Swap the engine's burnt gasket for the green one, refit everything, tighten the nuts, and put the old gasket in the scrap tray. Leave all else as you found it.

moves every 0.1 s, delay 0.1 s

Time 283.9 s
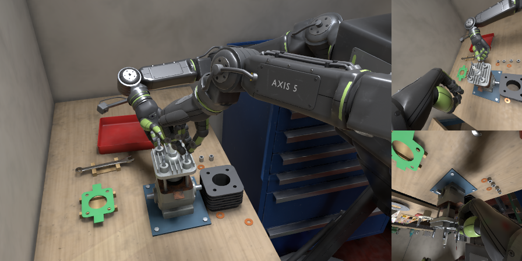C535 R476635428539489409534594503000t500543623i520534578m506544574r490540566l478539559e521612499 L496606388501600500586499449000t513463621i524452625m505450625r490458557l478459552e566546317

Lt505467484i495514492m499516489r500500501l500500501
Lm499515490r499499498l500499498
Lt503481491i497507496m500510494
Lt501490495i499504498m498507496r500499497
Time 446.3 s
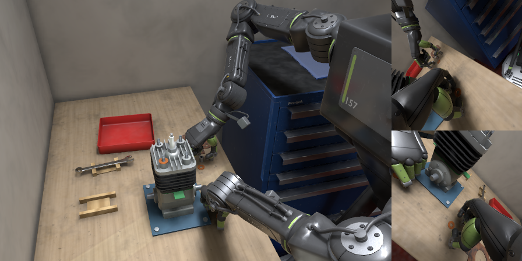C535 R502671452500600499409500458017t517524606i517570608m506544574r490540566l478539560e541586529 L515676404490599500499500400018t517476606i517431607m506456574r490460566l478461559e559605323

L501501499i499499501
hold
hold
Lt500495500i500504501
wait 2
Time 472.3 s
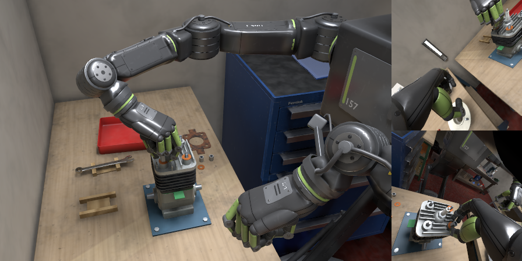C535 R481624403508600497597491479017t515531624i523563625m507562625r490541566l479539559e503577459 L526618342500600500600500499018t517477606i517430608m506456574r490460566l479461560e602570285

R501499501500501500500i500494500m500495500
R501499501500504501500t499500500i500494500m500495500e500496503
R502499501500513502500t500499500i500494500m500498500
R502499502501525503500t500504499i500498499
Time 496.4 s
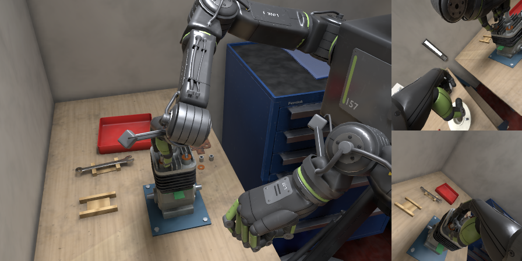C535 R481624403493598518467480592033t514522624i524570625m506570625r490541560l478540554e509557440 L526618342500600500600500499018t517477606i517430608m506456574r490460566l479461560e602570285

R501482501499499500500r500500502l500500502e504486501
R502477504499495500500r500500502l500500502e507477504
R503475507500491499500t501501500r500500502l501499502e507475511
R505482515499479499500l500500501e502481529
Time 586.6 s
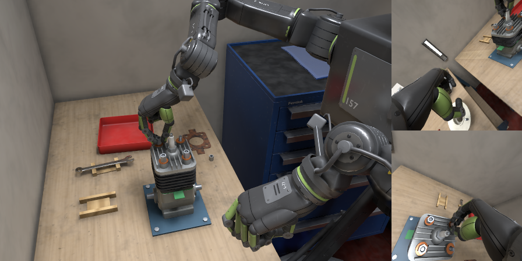C535 R477624419504600497402505518004t515535624i524555625m506555625r490542557l478541551e511563492 L526618342500600500600500499018t517477606i517430608m506456574r490460566l479461560e602569285

R502499500502557501500e489488449
R502499500503557501500e496476448
R502499500504558501500e500477446
R501498500505551501500e500491455
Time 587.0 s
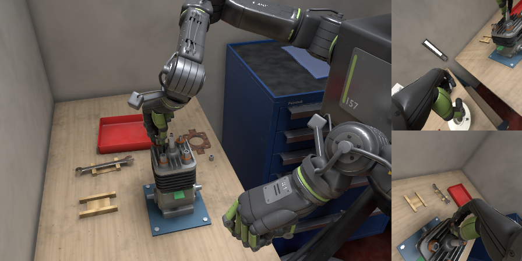C535 R477625419501600497450503586004t515536624i524555625m505554624r490543556l478542551e507557471 L526618342500600500600500499018t517477606i517430608m506456574r490460566l479461560e602569285

R501498500504539500500e501497468
R501498500503525500500e502497478
hold
R501498501500502500500t502512496m501498499
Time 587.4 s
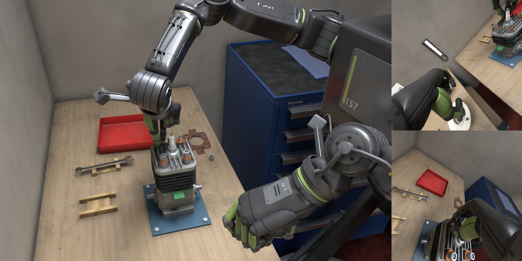C535 R477625419500600503508497600004t515536624i524555625m505555625r490543556l478542550e507554456 L526618342500600500600500499018t517477606i517430608m506456574r490460566l479461560e602569285

Rt502510497i498493497m501499499
hold
Rm500498499
hold
R501497502
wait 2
Rt502508498i499495499m500499500
R501497501500499501500t501503500i500498500
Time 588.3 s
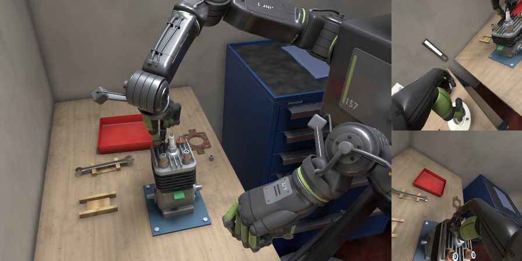C535 R477625419500600503510497599005t515536624i524556625m506555625r490543556l478542550e507554456 L526618342500600500600500499018t517477606i517430608m506456574r490460566l479461560e602569285

R501497501500498501500t500499500i500501500m500501500
R501498502499496500500t500497500i500503500m500503500
R501499502498487500500t500495499i500505499m500505499
R501499502497475500500
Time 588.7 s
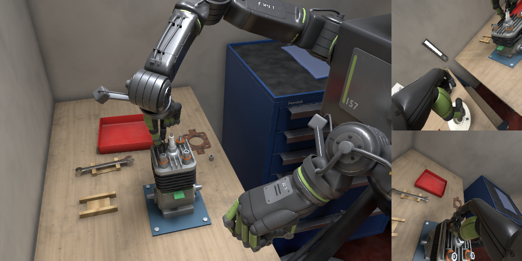C535 R477624419499600503507497600008t515533625i524557626m506557625r490543556l478542550e507553456 L526618342500600500600500499018t517477606i517430608m506456574r490460566l479461560e602569285

R501499502496461499500t500498500i500503500m500504500e504489523
R500499502495450498500i500502500r500499502l500499501
R500499502496446497500t500501500r500498506l501498505e508490539
R501499501497445498500r500498504l501497505
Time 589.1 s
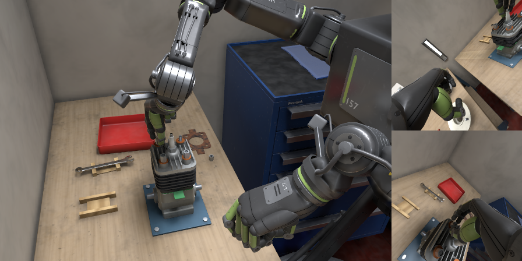C535 R476624419501600497453503588016t515530624i524562625m506562625r490543556l478542551e509549467 L526618342500600500600500499018t517477606i517430608m506456574r490460566l479461560e602569285

R501500500499444499500r500498507l501498506
R501499500500444500500e509517550
R501499500500445502500r500499505l500500503
R501499501500446503500r500500502
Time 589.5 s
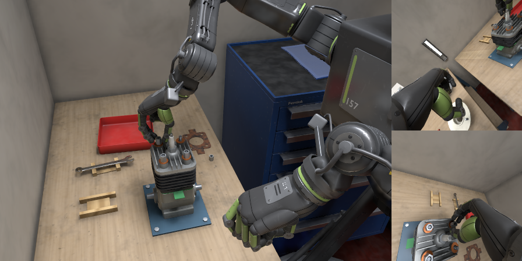C535 R477624419505600498403505522016t515531624i524562625m506562625r490540564l479539557e513550488 L526618342500600500600500499018t517477606i517430608m506456574r490460566l479461560e602569285

R501499501499449504500l500500502e517515540
R501499501498453504500
R501499501497459504500
R501500502497465503500
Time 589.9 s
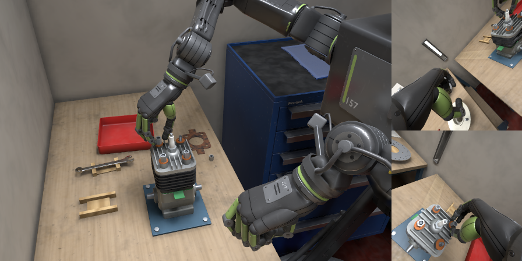C535 R477624420500600499411499454016t515531624i524562625m506562625r490540566l478539559e520557505 L526617342500600500600500499018t517477606i517430608m506456574r490460566l479461560e602569285

R501500502497469502500
R500499501496470502500
R500499501496470502500e500523506
R500499501496469502500e496530502
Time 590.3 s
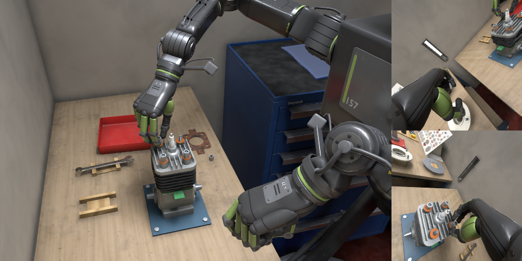C535 R476623420496600492451492413016t515531624i524562625m506562625r490540566l478539560e523563512 L526618342500600500600500499018t517477606i517430608m506456574r490460566l479461560e602569285

R501500502496468502500e493531497
R500498501496466501500e489529490
R500499501495459500500e481530477 Le499502500
R500499500495451499500
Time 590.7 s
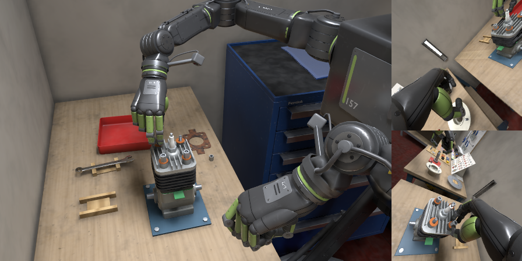C535 R476623420499599486496486401016t515531624i524562625m506562625r490540566l478539560e520576511 L526618342500600500600500499018t517477606i517430608m506456574r490460566l479461560e602570285

R499499499495447499500
R499499497496446498500
R501498497498455498500e476499438
R502498498500468499500
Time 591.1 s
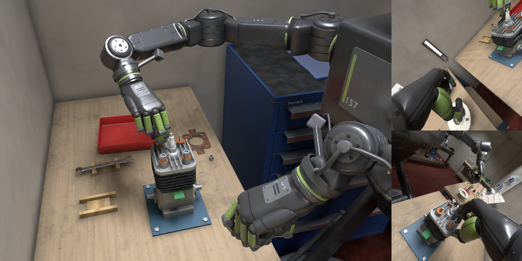C535 R475624420514597483565478428016t515531624i524562625m506562625r490540566l478539560e508583490 L525618342500600500600500499018t517477606i517430608m506456574r490460566l479461560e602570285

R502497500501483501500
R501498501501494501500
hold
hold
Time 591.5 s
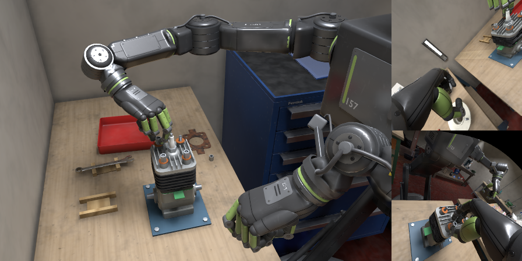C535 R476624420519597487584477451016t515531624i524562625m506562625r490540566l478539560e505582477 L526618342500600500600500499018t517477606i517430608m506456574r490460566l479461560e602570284

R501499500
hold
Rt500504500i500496500m500496500
R502499500500501500500
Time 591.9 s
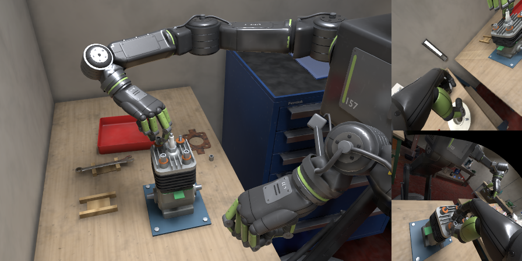C535 R476624420519597488584477451016t515531624i524562625m506562625r490540566l478539560e505582477 L526618342500600500600500499018t517477606i517430608m506456574r490460566l479461560e602570284

R502500500500502500500t500504500i500496500m500496500
R501500501500502500500t500504500i500496500m500495500
R501499501500508500500t500499500i500496500e503498510
R502499501500518501500i500495500m500501500
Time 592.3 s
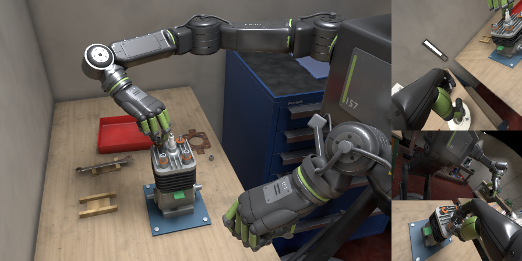C535 R476624420519597487583477449009t515534624i524558625m506558625r490540566l478539560e505582478 L526618342500600500600500499018t517477606i517430608m506456574r490460566l479461560e602570284

R503499502501531502500t501504499i499499500m500499499
R503500502502545502500t501511497i498497498m500496498r500500498l501501498e523496558
R503499501503552502500t502516495i498495497m500493497r500500497
R503498500504551502500i498493497l501500497
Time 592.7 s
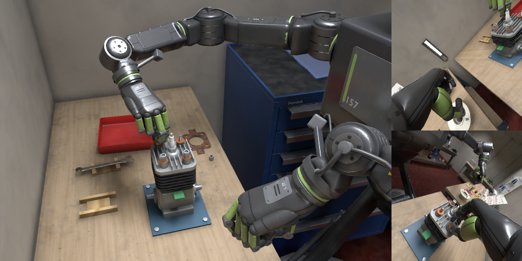C535 R476624420510598483552480417007t515535624i524557626m506557625r490540565l479539560e511581496 L526618342500600500600500499018t517477606i517430608m506456574r490460566l479461560e602570284

R502498499504547501500t502512496r500500497l501500497e524486534 Le499501500
R502498498504540500500m499493497r500500497
R502498498504535500500t501512496l500500498
R501498499504533499500r500500497l500500498
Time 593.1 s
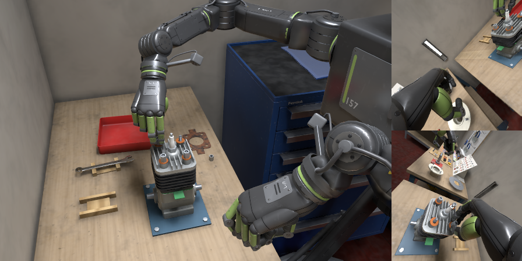C535 R476624420498599487486487402005t515536624i524557625m506556625r490540561l479540556e521576512 L526617342500600500600500499018t517477606i517430608m506456574r490460566l479461560e602570284

R501498499504533498500
R501498499504534498500r500501497l500501498e497487495
R500498499503534498500
R500498499503537497500e489489485
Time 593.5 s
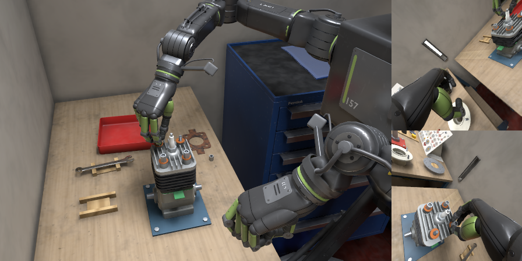C535 R477624420497600495441494420004t515536624i523556625m506555625r490540559l479540554e522571513 L526618342500600500600500499018t517477606i517430608m506456574r490460566l479461560e602570284

R500498500503542496500t500513496r500501499l500501498
R500498500502546496500e481489469
R499499500501551496500
R500499501500554497500r499501499l500501499e479489457
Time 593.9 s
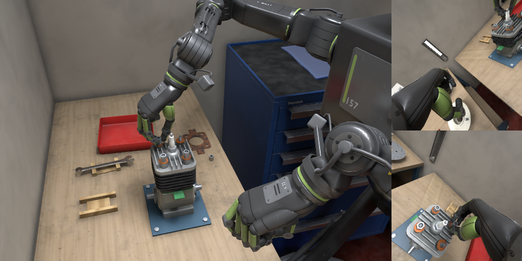C535 R477624419502600499405501468004t515536624i523556625m506555625r490541557l478541552e516567504 L526618342500600500600500499018t517477606i517430608m506456574r490460566l479461560e602570284

R500498501500555498500
R500499501500556499500
R501499501501556500500e487492453
R502499501502556501500t500515495i499495498m500496498r500501500e493478450
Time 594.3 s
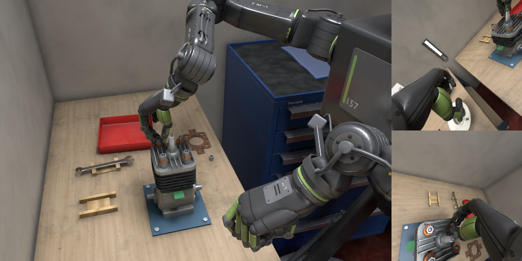C535 R477624419504600496413505549005t515535625i523556625m505555624r490542556l478542551e508564485 L526618342500600500600500499018t517477606i517430608m506456574r490460566l479461560e602570285

R502499501504556502500e499471447
R502498501505553502500e501481452
R502498501504542501500e501492464
R501498501503529501500e501497475
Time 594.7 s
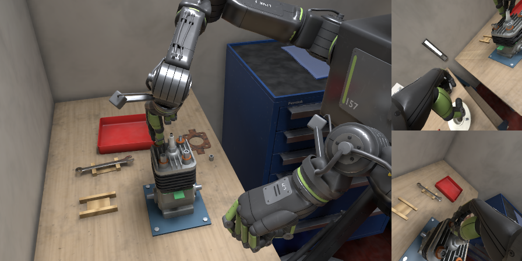C535 R477625419500600500478500597004t515536624i523556625m506555624r490543556l478542551e507555463 L526618342500600500600500499018t517477606i517430608m506456574r490460566l479461560e602570284

R502498502501515500500
hold
R502498502500500500500t499513495
hold
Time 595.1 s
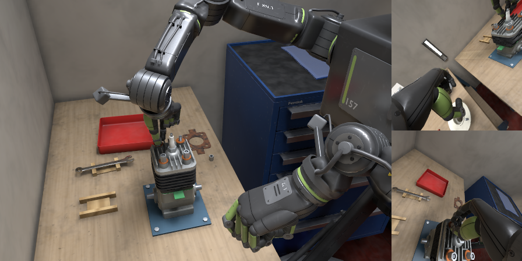C535 R477625419500600502506498600004t514536624i524556625m506555625r490543556l478542551e507554457 L526618342500600500600500499018t517477606i517430608m506456574r490460566l479461560e602570284

Rt499510497i499496499m500496499
Rt500503500i500499500m500499500
R502499501499498500500t500499500i500501500m500501500
R501499501499497500500t500497500i500503500m500504500
R501499501499495500500t500496500i500505500m500505500
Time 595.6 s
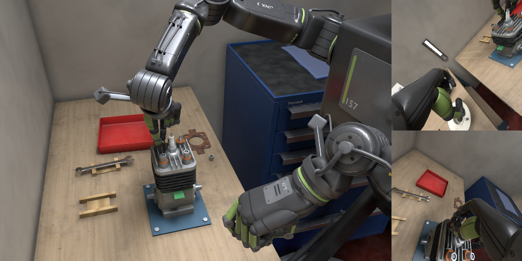C535 R477624419499600502505498600006t514535625i524557625m506556625r490543556l478542551e507554457 L526618342500600500600500499018t517477606i517430608m506456574r490460566l479461560e602570284

R501499501498486500500t500497500m500504500
R501499502497474499500i500502500m500503500r500500501l500500501
R500499502496461499500i500501500r500499502l500498503e504490524
R500499502496451498500t501500500m500502500r500498506l501498505
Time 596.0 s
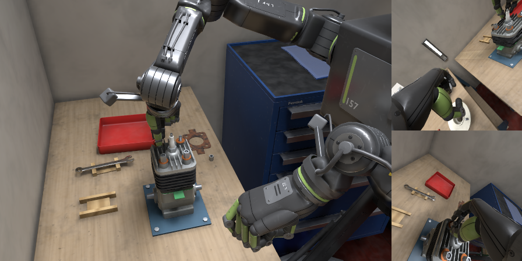C535 R477624419499600500489500599014t514531625i524561625m506560625r490543556l478542551e508552461 L526618342500600500600500499018t517477606i517430608m506456574r490460566l479461560e602570284

R501499502497446498500i500501500m501501500r500499504l501499503e508492539
R500499501497446498500r500497504l501499505
R500499500499446499500r500498503
R501500500500446500500r500499503l501498503
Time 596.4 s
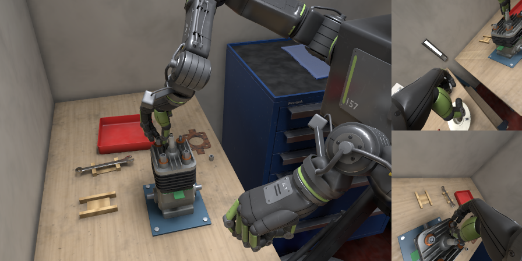C535 R477624419504600496418505557016t515531625i524562625m506562625r490541561l478540556e511549478 L526618342500600500600500499018t517477606i517430608m506456574r490460566l479461560e602570284

R502500500500446502500r500500502l500500502
R501499501499447503500
R501499501499450504500r500501502l500500501
R502499501498454504500
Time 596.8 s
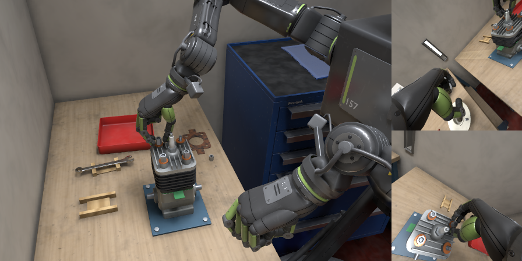C535 R476624419502600499402502479016t515531625i524562625m507562625r490539565l478539559e516555498 L526618342500600500600500499018t517477606i517430608m506456574r490460566l479461560e602570284

R502499502497460503500
R500499502497466503500
R500500501497469503500
R501500501496470502500
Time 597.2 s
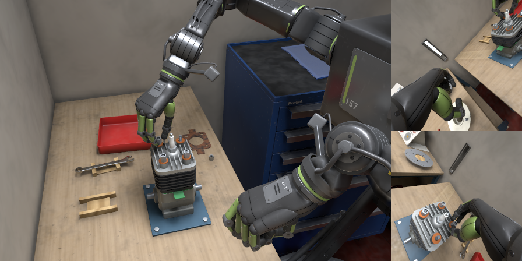C535 R476624420497600496433495426016t515531625i524562625m507562625r490540566l478539560e522561510 L526618342500600500600500499018t517477606i517430608m506456574r490460566l479461560e602570284

R500499501496470502500e501520507
R500499501496470502500e496525501
R500499501496470501500e494528498
R500499501496466501500e488528489
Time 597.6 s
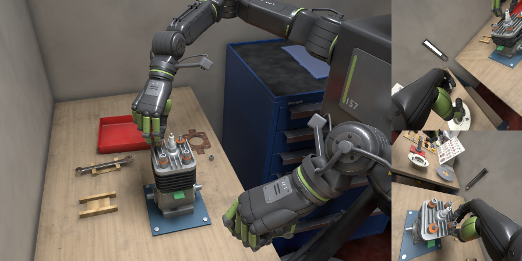C535 R476624420497599489472489405016t515531625i524562625m507562625r490540566l478539560e522569512 L526617342500600500600500499018t517477606i517430608m506456574r490460566l479461560e602570284

R500500501496459500500e482527478 Le500499500
R500499500495453499500
R500498499494448499500
R500498498495449499500
